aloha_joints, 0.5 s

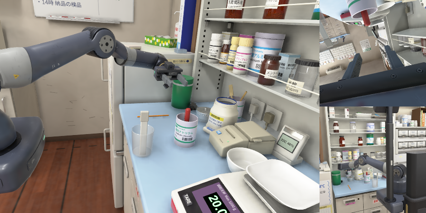R joints -35 84 18 -73 115 -72, 644 178 205, 12 -98 -18, 99 12 0, 54. Torso joints 538. Camera 355 -556 425, 27 89 -38, 96 -26 6
[-0.617, 1.458, 0.317, -1.269, 2.005, -1.253, 0.49, 0.538]

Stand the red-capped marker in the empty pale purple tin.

[-0.618, 1.459, 0.311, -1.273, 2.008, -1.259, 0.49, 0.538]
